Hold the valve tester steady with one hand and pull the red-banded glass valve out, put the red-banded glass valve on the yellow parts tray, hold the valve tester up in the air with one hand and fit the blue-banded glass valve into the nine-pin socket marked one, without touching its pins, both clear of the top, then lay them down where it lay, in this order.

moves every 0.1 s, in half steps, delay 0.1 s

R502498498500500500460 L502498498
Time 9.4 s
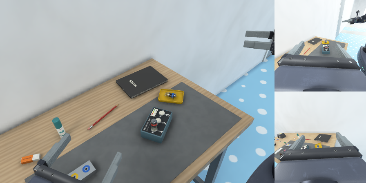C541 R586588413410507543543517589110e633524338 L470591314534507594593512466110e506536238

R487504487500496496460 L507506507496500502500
R465510470501492490460 L516516520492500503500
R438516452500488482500 L527528535484502502500
R420522438500484478460 L534538544480502504500
R409526427501480474467 L539544550475502506500
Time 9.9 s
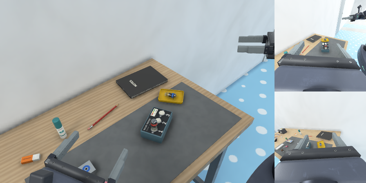C541 R575591405408517535538512592068e633523331 L475596320534517592593510464110e507535239

R405528422501480472500 L543548556471502505500
R409526425501480472500 L543548556471502505500
R407526424501480472500e510504483 L542550558471502505500
R405528422501480472500 L544552559471502505500
R407528424501480472500 L542550558471502505500
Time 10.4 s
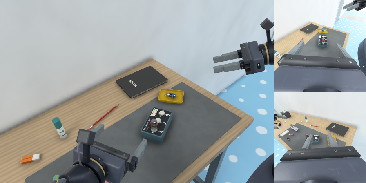C541 R550598385410540519523504597050e636524325 L485609335535540585591505460110e507534245

R407528422501480472500 L545552557473504505500
R409530427499480472500 L541554556475502506500
R426526440500484478500 L532546543481502504500
R447518463499490488500 L521530528488500503500
R468516479501494494500 L513518515
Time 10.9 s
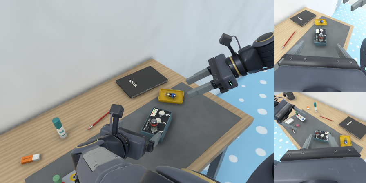C541 R529606370418557507508500600050e637526343 L494621347535557575590500457110e504535254

R476514483500496496500 L511516511498500502500
R475514485501496494500 L509518513
R475514485499496494500 L509516513498500500500
R473514485499496494500 L509516513498500500500
R467528487 L510522517498500502500
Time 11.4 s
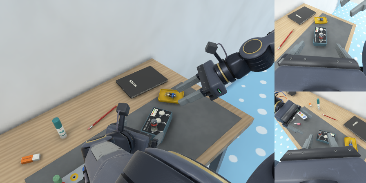C541 R523610366421561503505500600050e632528356 L496626351535558574590500457110e502537258

R461546492500498496500 L512532521
R468546497e443516553 L512528519
R484522498e472508523 L505514509
R500500496502500502500e494500503
Re500500502
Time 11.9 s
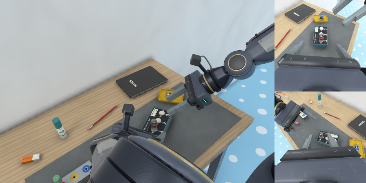C541 R516617365422562503504500600050e622530365 L498631354534559573590500457110e499540262

hold
hold
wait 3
R502498498 L502496498
R502496498
hold
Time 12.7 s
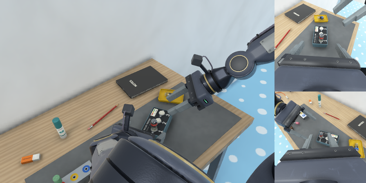C541 R517617365421562503504500600050e623530365 L498631354534559573591500458110e499539262

hold
R500502500 L502502502
R492518499 L507518509
R482538500 L512536519
R472558503 L517556530
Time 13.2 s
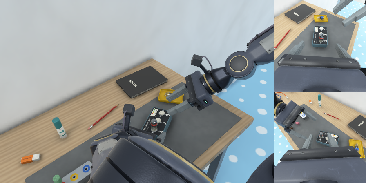C541 R515619365421562503504500600050e619532369 L499633356534559573591500458110e497541264

R465572505 L520570538500498500500
R462574502 L524572541
R460566500 L524564541500498500500
R464546500 L519544536
R472530501 L517530528
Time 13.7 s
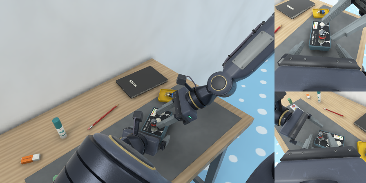C541 R506637366421562503504500600050e601544384 L504650366534559573591500458110e487555275

R486512499 L511512515
R496504498
hold
hold
R500498500500500500460 L500498500500500500460
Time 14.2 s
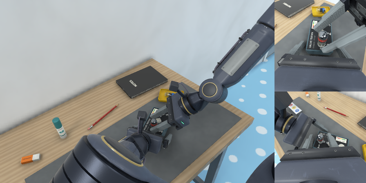C541 R503640366421562503504500600050e598546386 L505653369533559574591500459110e485557276

R500498500500500500460 L500498500500500500460
R502498498500500500460 L502498498500500500460
R502498498
R502498498500500500460 L502500498500500500460
R500498498500500500473 L500500500500500500460
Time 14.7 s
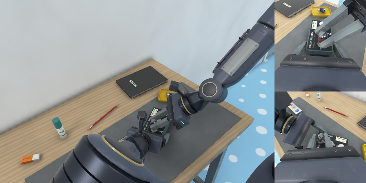C541 R503639366422562503504500600021e598546385 L505653369533559574591500459080e486557276

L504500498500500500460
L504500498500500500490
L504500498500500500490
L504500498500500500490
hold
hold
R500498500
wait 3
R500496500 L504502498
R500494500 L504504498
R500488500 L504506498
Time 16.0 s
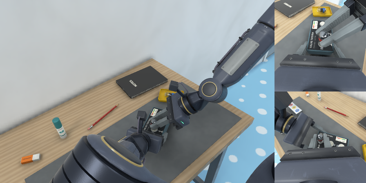C541 R503639366422562503504500600021e598546385 L505653369533559574591500459080e486557276

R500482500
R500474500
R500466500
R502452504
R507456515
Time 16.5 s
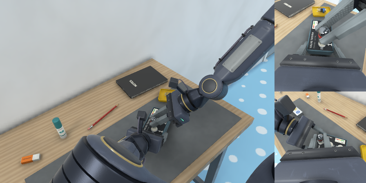C541 R503634367421562503504500600021e602541381 L505653369533559574591500459080e485557276

R515470550 L502504498
R524490587500502500500 L502502498
R531506610
R531512612500502500500 L502500498
R531514614498504500500
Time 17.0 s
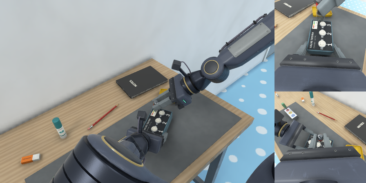C541 R507630385421562504505500600021e615544386 L505653369533559574591500459080e485557276

R529512611
R529514611500504500500
R526520601
R519536570
R511546535
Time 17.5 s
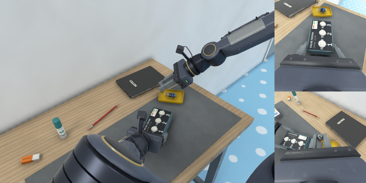C541 R514635413422562505507500600021e623555396 L505653369533559574591500459080e485557276

R503532508
R502512500
hold
hold
hold
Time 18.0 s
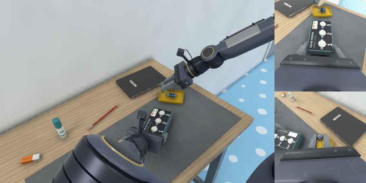C541 R515641416422562506507500600021e624559398 L505653369533559574591500459080e485557276

hold
hold
R498498496
hold
R500498498
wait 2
R500512498
R500524498
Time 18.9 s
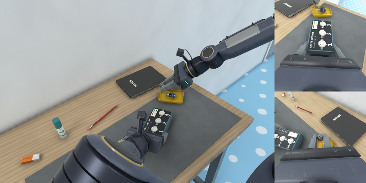C541 R515641416422562506507500600021e623559399 L505653369533559574591500459080e486557276

R502528498
R502522498
R502516498
R500510498
R500506498
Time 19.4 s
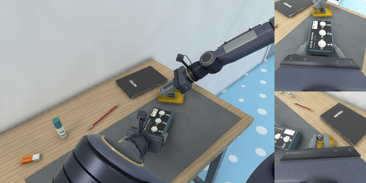C541 R515647415422562506507500600021e623564402 L505653369533559574591500459080e486557276

hold
R502500500
hold
hold
R500500498
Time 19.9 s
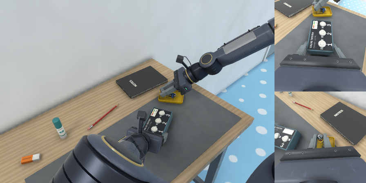C541 R515648416422562506507500600021e623564402 L505653369533559574591500459080e486557276

R500500498500500500516
hold
hold
hold
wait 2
R502494498
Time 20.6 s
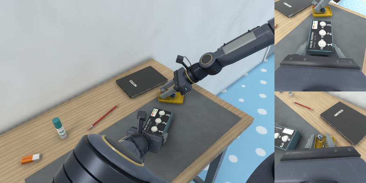C541 R515648416422562505507500600037e623565402 L505653369533559574591500459080e486557276

R514480497
R531466495500504496500
R559468496498516484500
R577478498495528473500
R574490499495534469500
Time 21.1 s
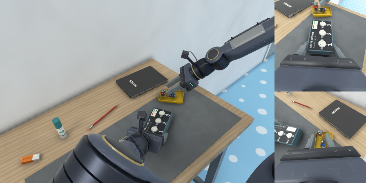C541 R525643415429570512517501598037e623550391 L505653369533559574591500459080e486557276

R562500500495532471500
R536500500496520481500
R516500502
R504500500500502498500
hold
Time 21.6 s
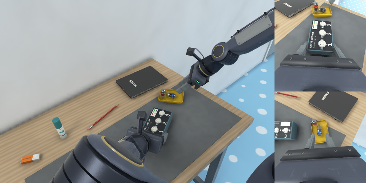C541 R534643415441579520532500595037e615539379 L505653369533559574591500459080e486557276

hold
R502500498500500500494
hold
hold
hold
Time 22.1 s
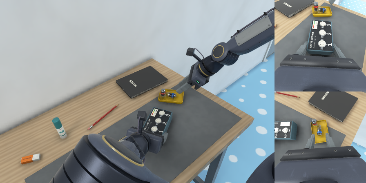C541 R534643415442579520533500595031e615538379 L505653369533559574591500459080e486557276

hold
hold
R486522501
R472544501
R468552503
R471542505
